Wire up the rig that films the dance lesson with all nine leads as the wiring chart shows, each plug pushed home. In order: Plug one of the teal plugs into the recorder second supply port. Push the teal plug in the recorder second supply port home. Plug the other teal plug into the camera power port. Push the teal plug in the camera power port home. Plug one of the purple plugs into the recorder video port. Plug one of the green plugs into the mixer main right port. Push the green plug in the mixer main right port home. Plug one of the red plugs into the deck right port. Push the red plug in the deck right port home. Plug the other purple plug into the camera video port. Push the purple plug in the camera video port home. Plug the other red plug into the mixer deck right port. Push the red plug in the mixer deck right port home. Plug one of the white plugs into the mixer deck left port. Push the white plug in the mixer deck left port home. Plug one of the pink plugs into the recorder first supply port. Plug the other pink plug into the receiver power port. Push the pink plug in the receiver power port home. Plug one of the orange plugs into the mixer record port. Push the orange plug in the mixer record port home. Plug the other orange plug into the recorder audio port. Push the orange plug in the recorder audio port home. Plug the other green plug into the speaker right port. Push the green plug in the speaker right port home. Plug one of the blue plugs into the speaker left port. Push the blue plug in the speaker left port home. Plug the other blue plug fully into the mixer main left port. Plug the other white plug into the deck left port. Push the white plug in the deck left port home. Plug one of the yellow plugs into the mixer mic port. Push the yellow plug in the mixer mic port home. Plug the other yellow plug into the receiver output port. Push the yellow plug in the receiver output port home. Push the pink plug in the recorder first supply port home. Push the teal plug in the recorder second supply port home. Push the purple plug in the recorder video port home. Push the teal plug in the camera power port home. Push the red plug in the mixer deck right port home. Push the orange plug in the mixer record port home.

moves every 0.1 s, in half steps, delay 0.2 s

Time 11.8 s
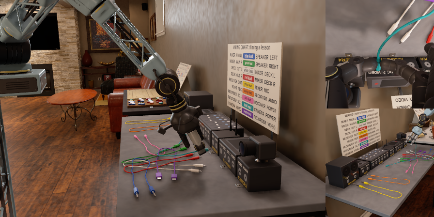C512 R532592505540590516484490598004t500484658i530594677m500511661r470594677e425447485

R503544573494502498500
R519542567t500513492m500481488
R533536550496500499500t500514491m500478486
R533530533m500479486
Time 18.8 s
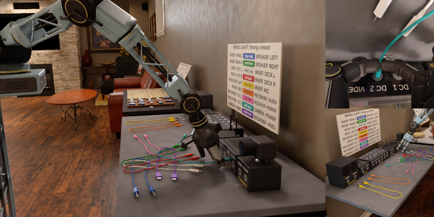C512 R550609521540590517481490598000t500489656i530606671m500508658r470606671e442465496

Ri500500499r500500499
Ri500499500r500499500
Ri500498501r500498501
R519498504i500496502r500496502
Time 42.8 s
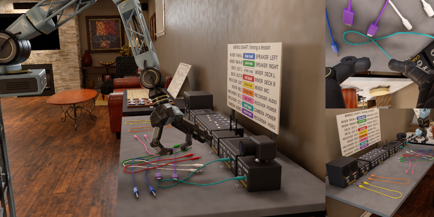C512 R508593506525590465594486533031t500471658i530625657m500526660r470625657e449431573

R443554536499528502500e516550575
R464540524499516502500e511538547
R480524511
hold
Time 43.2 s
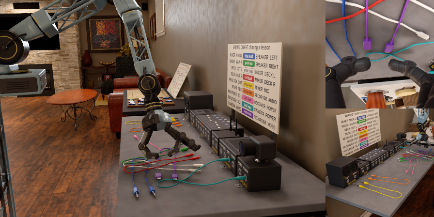C512 R496602513515590459599487509031t500471658i530625657m500526660r470625657e452440588

hold
R500500500
R498506499
R495524497
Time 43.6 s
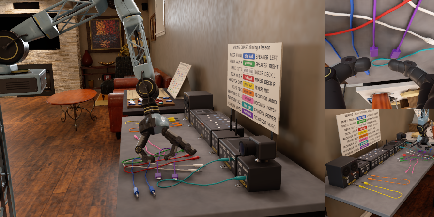C512 R494604514514590459599488507031t500471658i530625657m500526660r470625657e452441590

R493542493
R493546493
R493538495
R496530499
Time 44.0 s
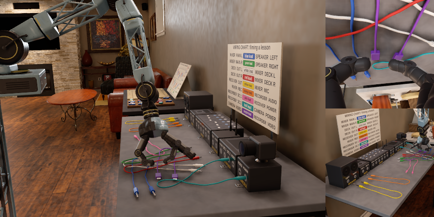C512 R494610513514590459599488507031t500471658i530625657m500526660r470625657e455447588

R500524500
hold
hold
R500504500t500500501
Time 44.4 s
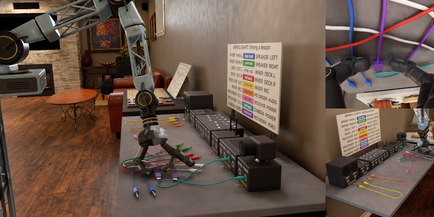C512 R493615513514590459599488507031t500472657i530625657m500526660r470625657e457451588

hold
Rt500501501m500498500
Rt500504501m500495500
hold
Rm500495500
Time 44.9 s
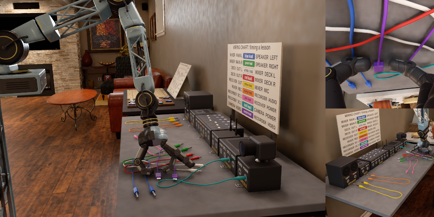C512 R493615513514590459599488507028t500473657i530625657m500524660r470625657e457451588

Rt500503501m500495500
Rm500495500
Rt500503500m500495500
Rt500503500m500495500
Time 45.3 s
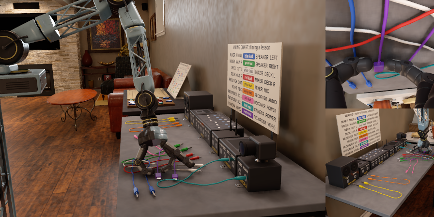C512 R493615513514590459599488507019t500476658i530625657m500518660r470625657e457451588

Rt500504500m500495500
Rm500495500
Rt500503499i500499500m500493497r500498501
Rt500511495i500496503m500481489r500493506
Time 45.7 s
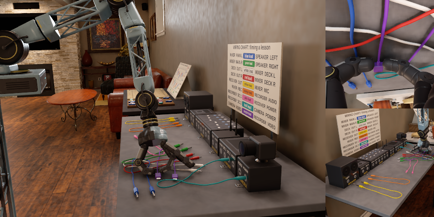C512 R493616513514590459599488507013t500478658i530625657m500515661r470625657e457451588

Rt500518490i500493506m500471480r500493506
Rt500520489i500492506m500469477r500492506
Ri500492506r500492506
Ri500492506r500492506
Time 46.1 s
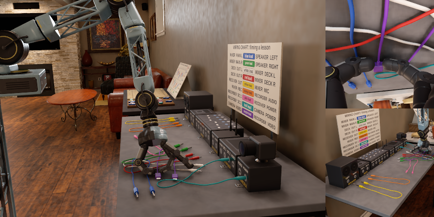C512 R493615513514590459599488507013t500479658i530619662m500515661r470618662e457451588

Ri500492505m500468477r500492505
Rt500521488i500492505r500492505
Ri500492505r500492505
Rt500521487i500492505r500492505
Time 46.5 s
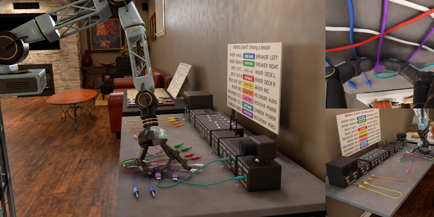C512 R493615513514590459599488507012t500478659i530611667m500514661r470608669e457451588

Ri500492505r500492505
Ri500492505r500493504
R498504499
R498498499
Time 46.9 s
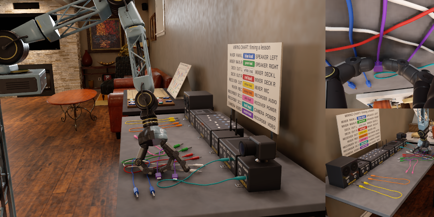C512 R493615513515590459599487508012t500478659i530609669m500514661r470599675e457450587

R498492499i500492505
R498484499
R500478500t500522486i500492505
R500476500t500520488i500493503m500473482r500498500
